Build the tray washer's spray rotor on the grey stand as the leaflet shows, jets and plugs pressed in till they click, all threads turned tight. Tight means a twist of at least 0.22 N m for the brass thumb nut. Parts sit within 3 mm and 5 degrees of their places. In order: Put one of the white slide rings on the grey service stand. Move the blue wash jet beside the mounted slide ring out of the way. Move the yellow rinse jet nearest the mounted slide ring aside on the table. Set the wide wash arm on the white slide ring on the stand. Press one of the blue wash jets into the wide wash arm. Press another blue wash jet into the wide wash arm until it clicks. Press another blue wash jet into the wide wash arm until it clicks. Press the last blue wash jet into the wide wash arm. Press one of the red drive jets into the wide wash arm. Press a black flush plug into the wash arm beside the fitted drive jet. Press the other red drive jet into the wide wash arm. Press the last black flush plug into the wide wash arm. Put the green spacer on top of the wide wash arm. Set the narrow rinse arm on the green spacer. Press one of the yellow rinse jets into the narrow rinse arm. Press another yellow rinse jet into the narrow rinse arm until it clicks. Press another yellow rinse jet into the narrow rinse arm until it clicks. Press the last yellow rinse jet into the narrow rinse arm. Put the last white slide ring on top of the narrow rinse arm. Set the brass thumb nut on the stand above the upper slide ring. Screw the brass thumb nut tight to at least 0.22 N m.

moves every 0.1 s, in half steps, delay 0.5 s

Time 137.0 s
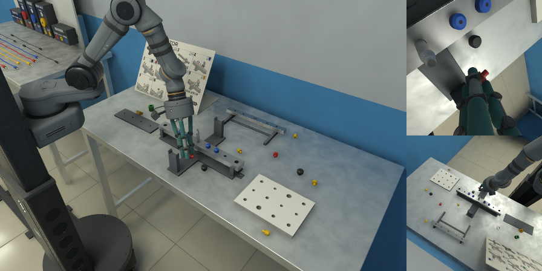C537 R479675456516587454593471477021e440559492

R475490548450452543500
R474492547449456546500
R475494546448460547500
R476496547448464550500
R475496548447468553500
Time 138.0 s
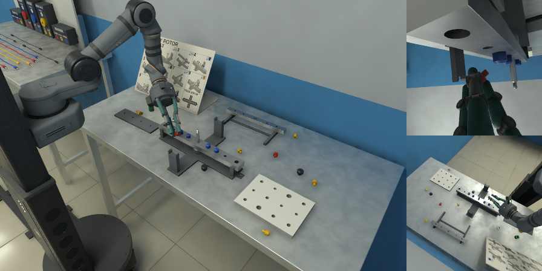C537 R467670480529544415560560553021e438579539

R491506518477496526500
R497504505488498514500
hold
hold
hold
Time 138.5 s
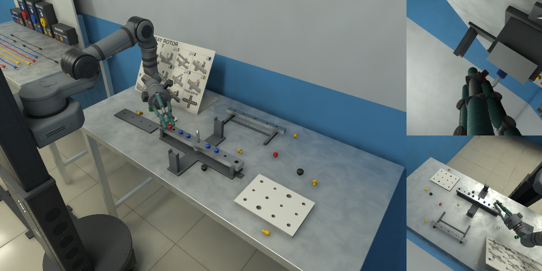C537 R460670493533516407508598519021e431600558

hold
hold
hold
hold
hold
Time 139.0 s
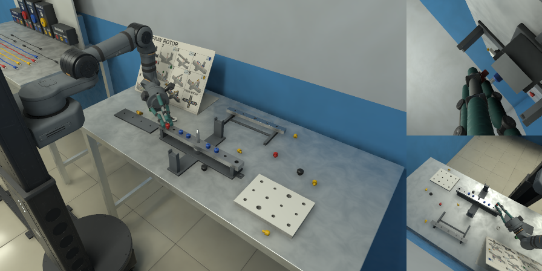C537 R459671496533509406495600508021e430606561

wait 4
R511502504
R522502508
R523504510
R519504508
R514506504
R510506502
R504506502
R501506502
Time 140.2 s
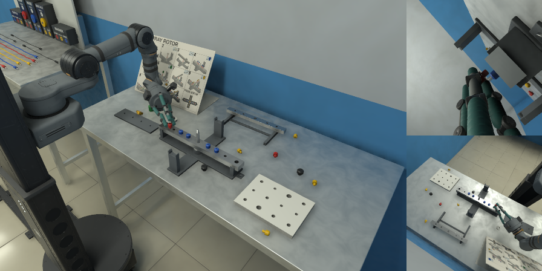C537 R462671497533510406495600508021e431606560

R498506501
R498508501
R500510500
R500510500
hold
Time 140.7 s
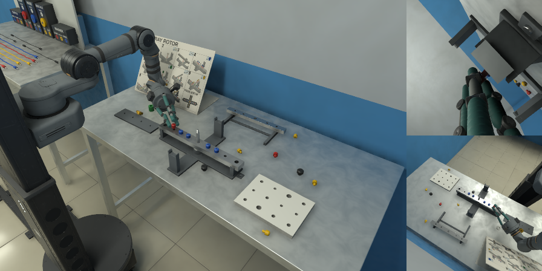C537 R465673498533509406495600508021e432609559

R500502500
hold
hold
hold
hold
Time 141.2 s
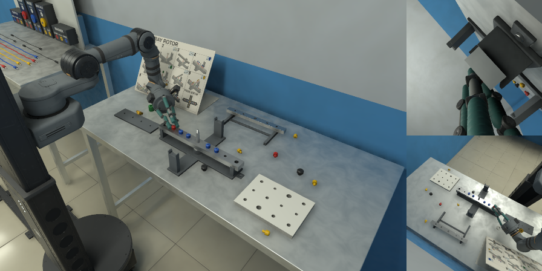C537 R465675498533509406495600508021e432611559

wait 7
R500500500503498500510
R500500500503498500509
R500490500
R500482500500500500478
R502486496
R502496493
hold
R500504497
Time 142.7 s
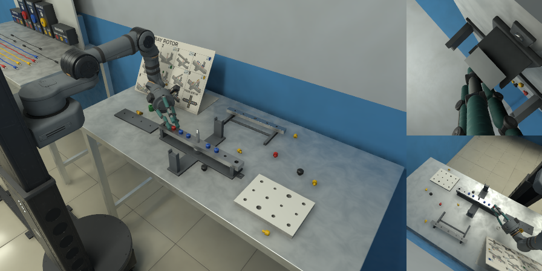C537 R465675498534511407495599510028e432610559

R500506500
R500506500
R500506500
R500510500
R500512500
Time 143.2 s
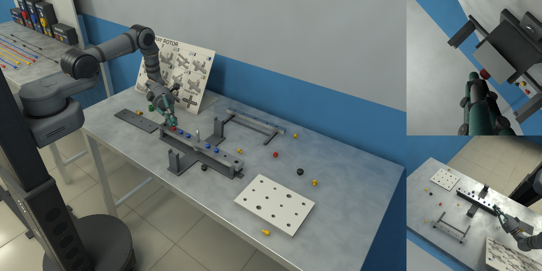C537 R465673497534511407495599510003e432607559

R501514502
R500516500
R500518500
hold
hold
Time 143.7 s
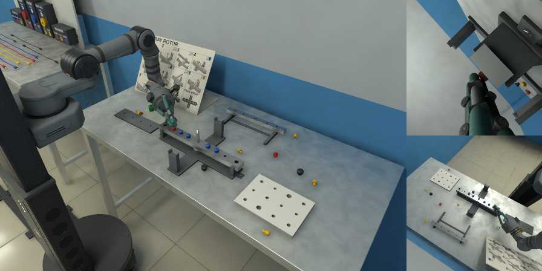C537 R465674497534510407496600509002e432609559

R500514500
R500508500
R500502500
R500496500
R500494500
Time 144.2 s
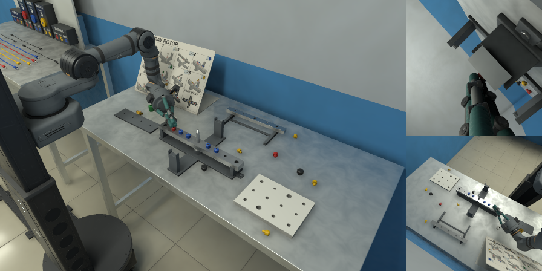C537 R465674497535508407497600508002e432610559

hold
hold
hold
R500490500
R502478499505502496540
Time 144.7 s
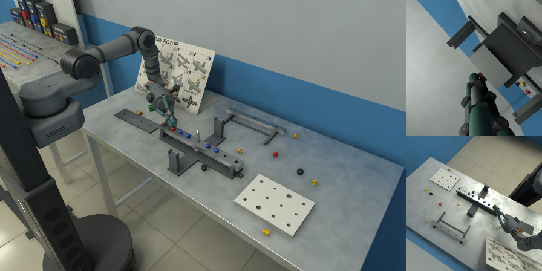C537 R465673497534510407496599509002e432608559

R507460492525506477540
R512448483547510457540
R519446472557516449536
R522452464558524448500
R530462458557528449500
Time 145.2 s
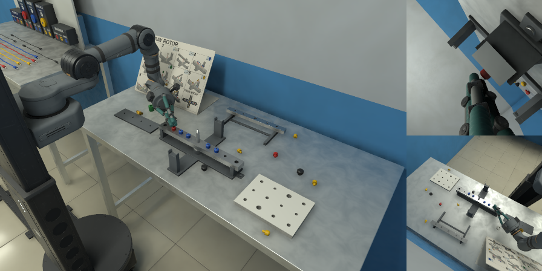C537 R465672497534511407495599510002e432607559

R534470452556532452500
R536476448556538452500
R537482447556542455500
R539492446554544459500
R539498446552548463500
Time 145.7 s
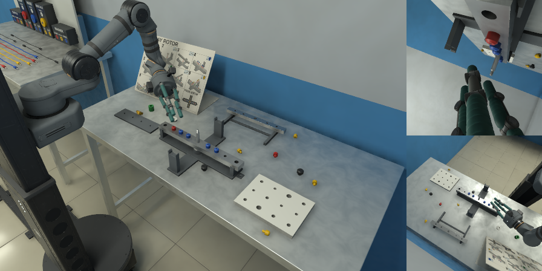C537 R469659490531539414539578549037e432571539

R539502446551552467500
R539508446549556468500
R539514446549558471500
R537520447548560477500
R534528450546564481500
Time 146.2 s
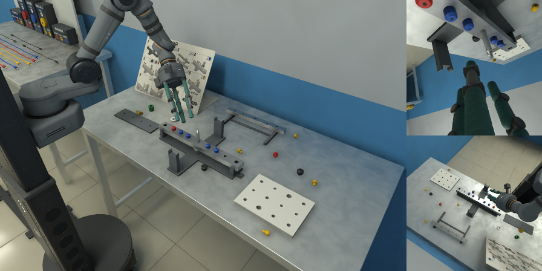C537 R479654476524569432583522552044e429555511

R534536452546566484500
R531544459545566489500
R525550464542568495500
R518560475540570499500
R512566486538568503500
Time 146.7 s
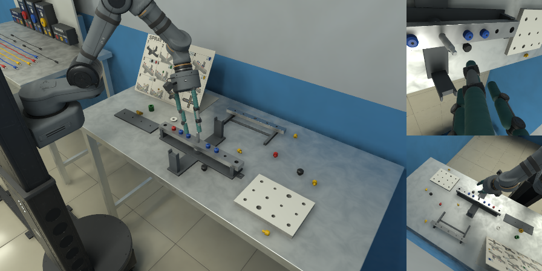C537 R488657462516588455599485506044e433553493

R505566493529552505500
R500562500518532503500
R497546505507514502500
R497528505
R498514504
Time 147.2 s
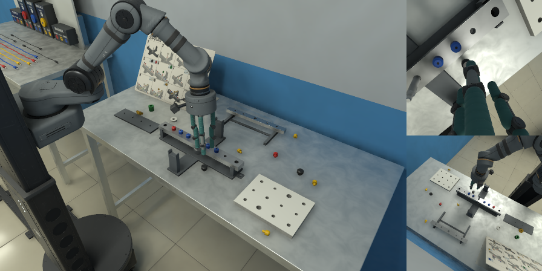C537 R496669451505599486578488438044e445563471

hold
hold
hold
R496508501500500500493
R490516500
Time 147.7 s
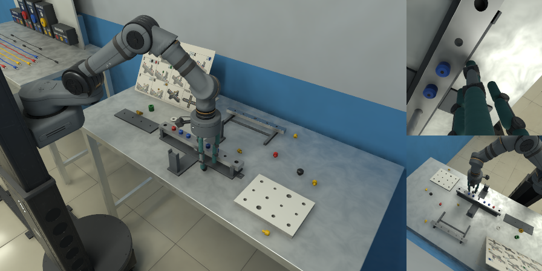C537 R497683450500600500557500418044e453573463

R492520499
R497520500
R500516500
R502510499501500502473
R502506499
